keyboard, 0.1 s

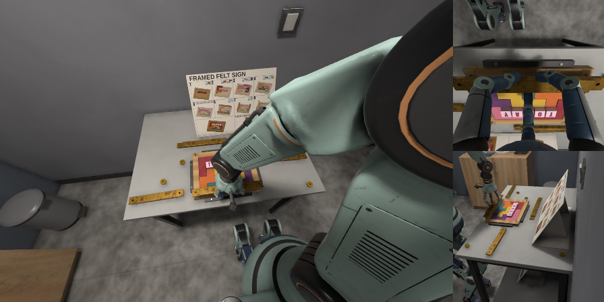R 7 589 189, 0 100 1, -93 0 38, 35, tips 0 -24 146, 20 10 146, -26 14 148. Base. Camera 656, 0 85 53, 100 0 0

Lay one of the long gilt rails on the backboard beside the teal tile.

> x15
